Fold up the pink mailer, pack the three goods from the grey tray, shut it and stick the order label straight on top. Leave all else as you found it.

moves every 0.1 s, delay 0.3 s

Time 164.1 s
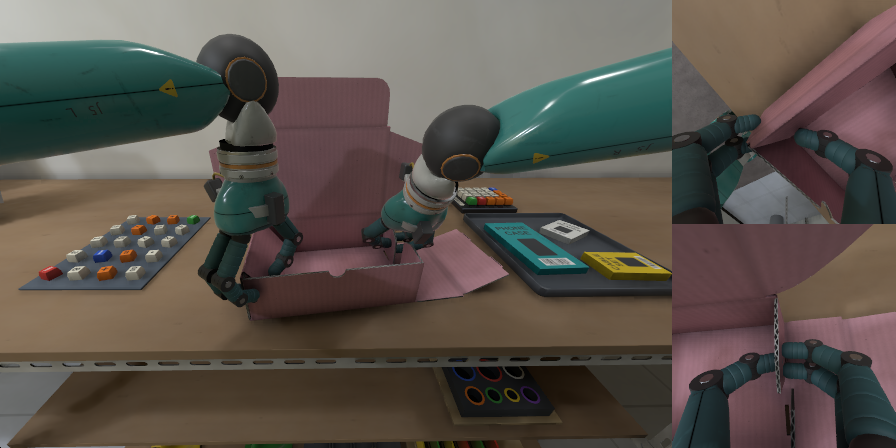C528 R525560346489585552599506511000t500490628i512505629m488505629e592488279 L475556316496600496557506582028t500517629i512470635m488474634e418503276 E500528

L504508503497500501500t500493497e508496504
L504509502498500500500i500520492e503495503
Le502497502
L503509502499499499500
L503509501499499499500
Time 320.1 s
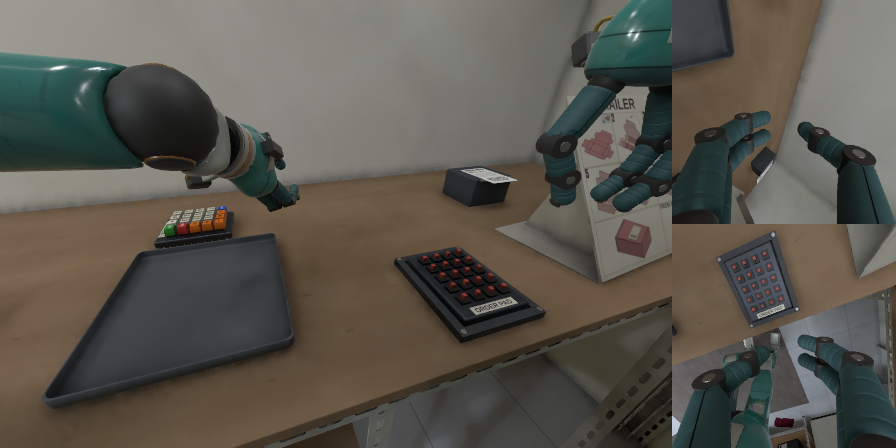C528 R560519306500600500600500500030t500476646i512523647m488523647e617471261 L477531353516546587472417549029t500524645i512477647m488477647e399497268 E500528

B516462482
B516462481
B515462481
B515462482
B515464483
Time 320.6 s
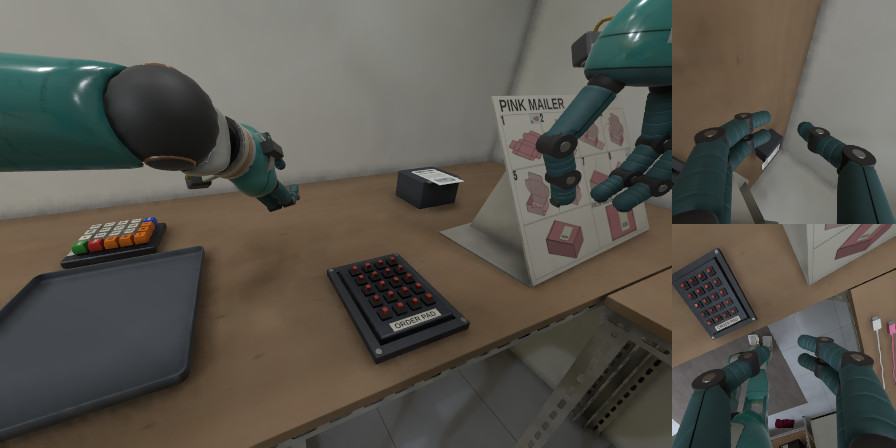C528 R560519306500600500600500500030t500476646i512523647m488523647e617471261 L477531353516546587472417549029t500524645i512477647m488477647e399497268 E500528

B514466483
B513468484
B512470486
B511473487
B510476488
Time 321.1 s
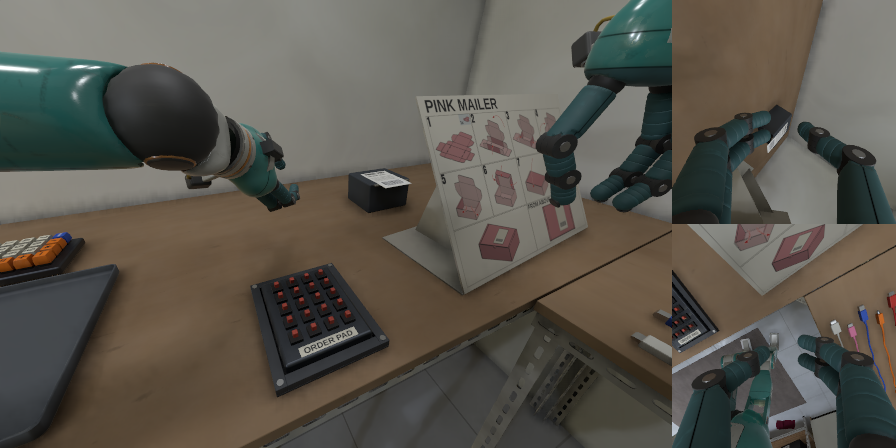C528 R560519306500600500600500500030t500476646i512523647m488523647e619471261 L477531353516546587472417549029t500524645i512477647m488477647e401497270 E500528

B509479490
B507483492
B505487494
B504491495
B502495497
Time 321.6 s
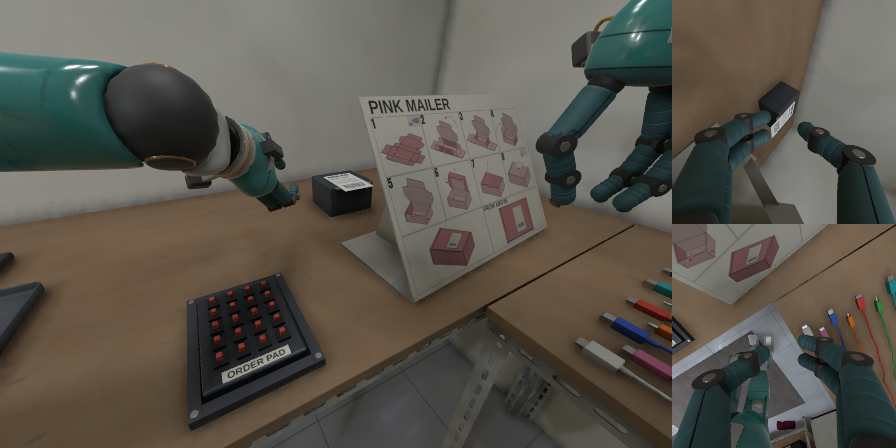C528 R560519306500600500600500500030t500476646i512523647m488523647e618471261 L477531353516546587472417549029t500524645i512477647m488477647e400497269 E500528

hold
hold
hold
hold
hold
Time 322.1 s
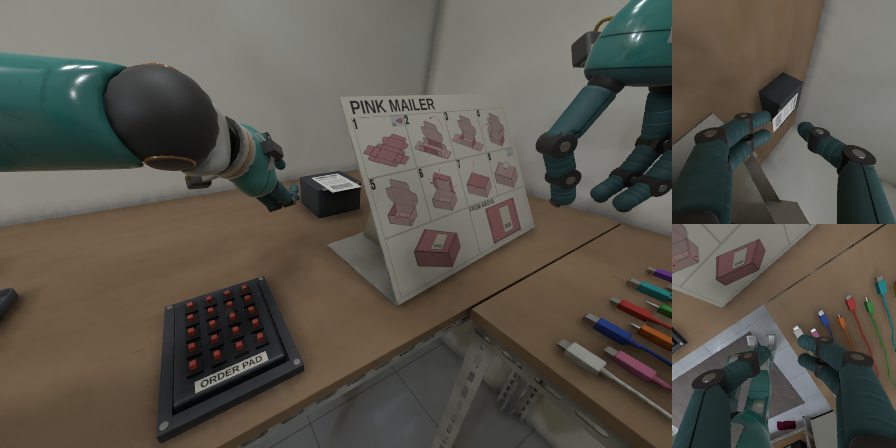C528 R560519306500600500600500500030t500476646i512523647m488523647e619471261 L477531353516546587472417549029t500524645i512477647m488477647e401497270 E500528

hold
hold
L511498511504499502500
L523504522507499503500
L528512526507499504500
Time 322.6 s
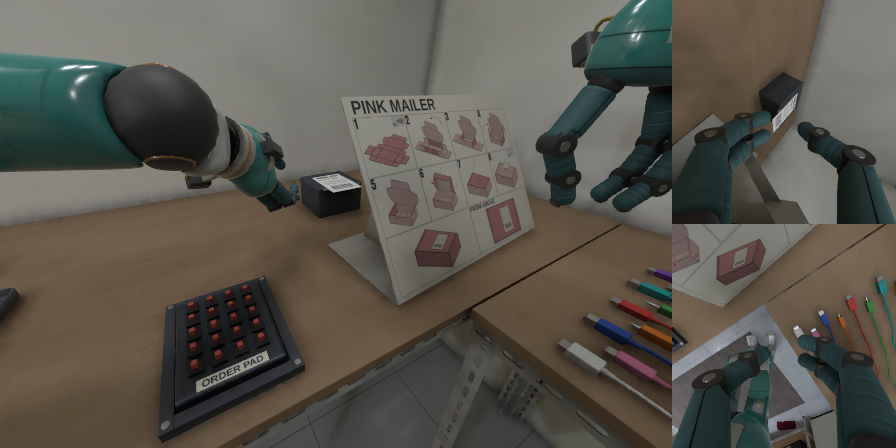C528 R560519306500600500600500500030t500476646i512523647m488523647e619471261 L477531353516546587472417549029t500524645i512477647m488477647e401497270 E500528

L527516526507499504500
L526515525507498504500
L525516524507499504500
L522515522506499504500
L518513519504499503500
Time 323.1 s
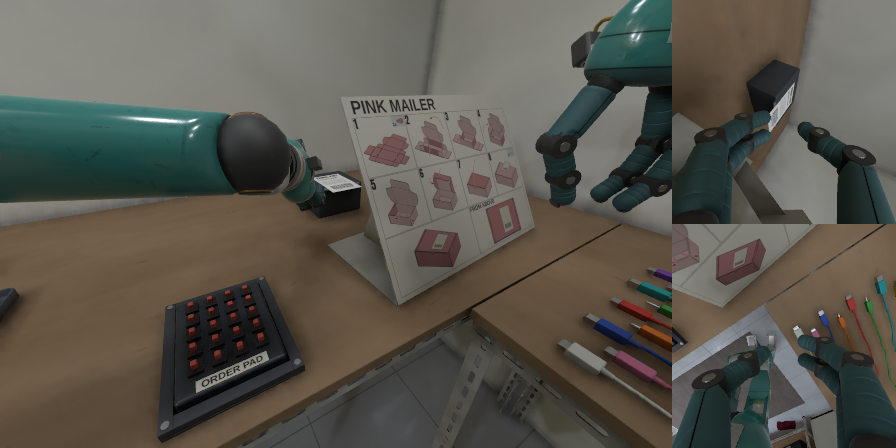C528 R560519306500600500600500500030t500476646i512523647m488523647e619471261 L489536365511537592477411538029t500524645i512477647m488477647e416502275 E500528

L517512518504500502500
L514512516504500502500
L509508509
L503502503
hold
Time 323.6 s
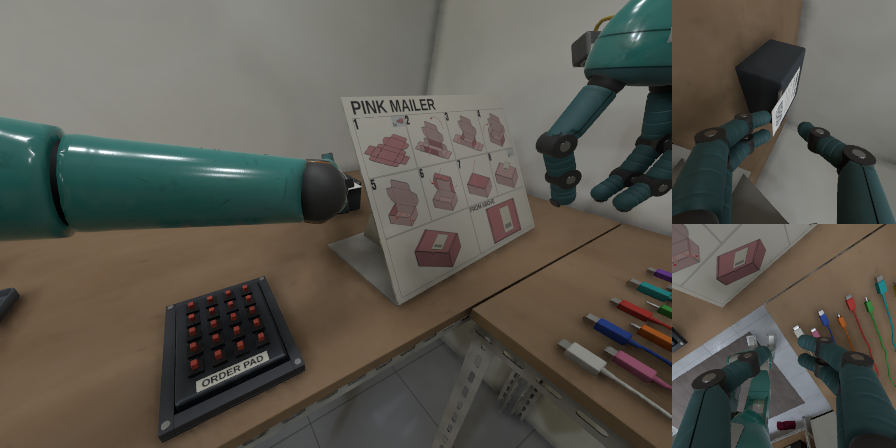C528 R560519306500600500600500500030t500476646i512523647m488523647e619471261 L499543377508528596482406529029t500524645i512477647m488477647e436507277 E500528

hold
L500500500
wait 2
L499503504
L498506508499501501500
L498508509
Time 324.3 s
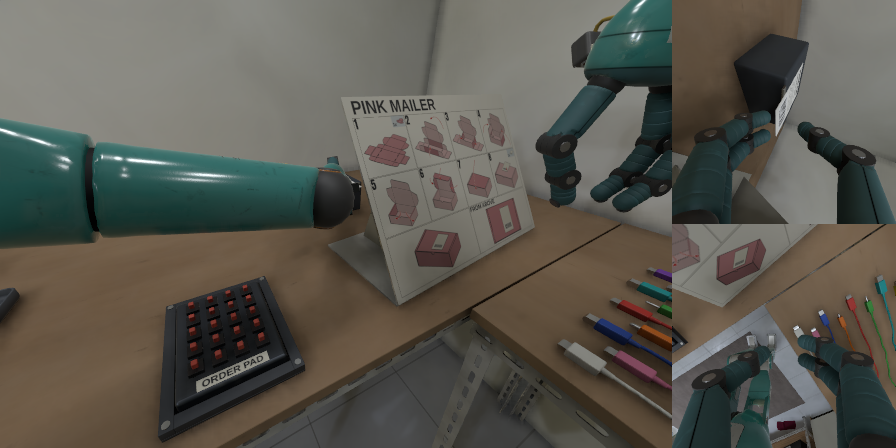C528 R560519306500600500600500500030t500476646i512523647m488523647e619471261 L501544378508527596482406528029t500524645i512477647m488477647e441507277 E500528

L498507508
L499505505
hold
hold
hold
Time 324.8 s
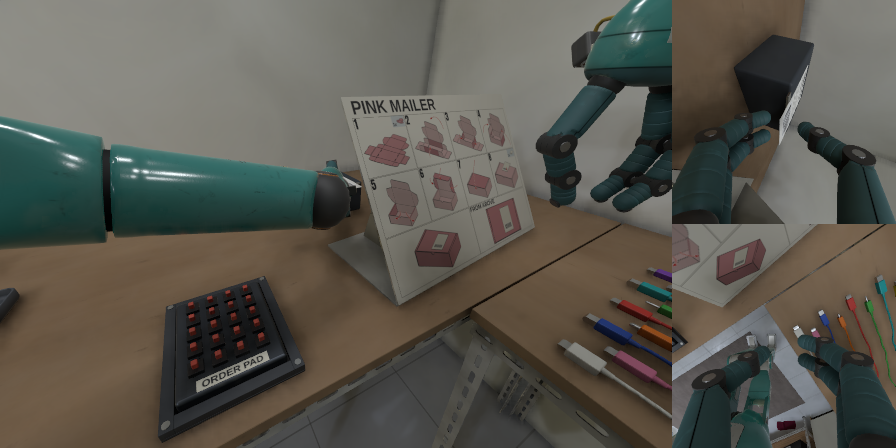C528 R560519306500600500600500500030t500476646i512523647m488523647e619471261 L500546381508528596483406529029t500524645i512477647m488477647e444507277 E500528

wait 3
L501501504t500498500i500502500m500502500
L502502508500501500500t500494499i500505499m500505499
L503501510t500499500i500501500m500501500
L502501509t500494499i500505499m500505499
L501499505t500498500i500503500m500502500
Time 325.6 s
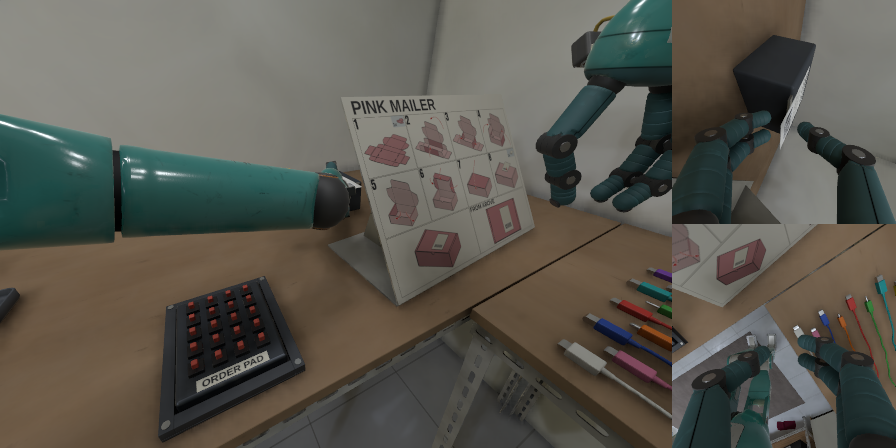C528 R560519306500600500600500500030t500476646i512523647m488523647e619471261 L500547384509528596483406529028t500523645i512478647m488478647e446507277 E500528

Li500502500
L499498501t500494498i500505499m500505499
L500498501t500496501i500504501m500504501
L500497500t500497501
Lt500498502i500504501m500503501
